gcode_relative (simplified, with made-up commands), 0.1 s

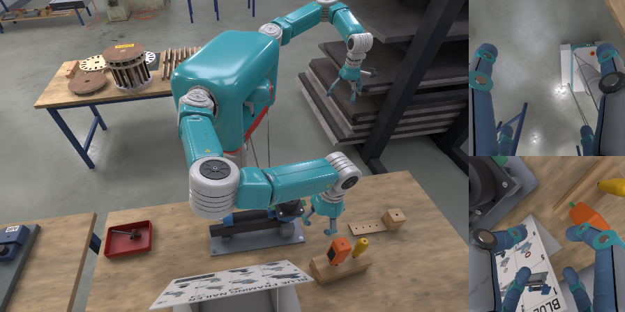R 456 -314 298, 0 -1 -100, 66 -75 1, 60, tips 0 -37 122, 36 0 123, 0 37 123, -37 0 123. L 382 328 322, -1 1 -100, 64 -77 -1, 126, tips 0 73 123, 73 0 123, 0 -73 123, -73 0 123. Base. Camera 435 -733 962, -35 59 -73, 88 47 -5

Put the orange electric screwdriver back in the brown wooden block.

T1 G91 G1 X-5.5 Y0.0 Z1.0 A0.0 B0.0 C0.0 S60.3
